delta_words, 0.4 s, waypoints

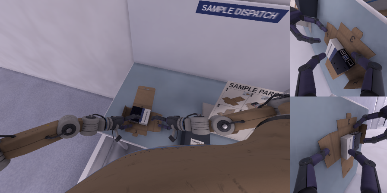R 65 603 216, -66 69 29, -64 -72 27, 50, tips 0 -33 146, 0 33 147. L -60 598 218, 70 65 30, -59 76 -26, 68, tips 0 42 146, 0 -43 147. Base. Head -18 57. Camera 644, 0 84 54, 100 0 0

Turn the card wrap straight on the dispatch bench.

R left 2 up 6 open 1t500500500i500500500 L left 1 down 6 tipaway 0 open 18t500517500i500500500 B500500500 E501500
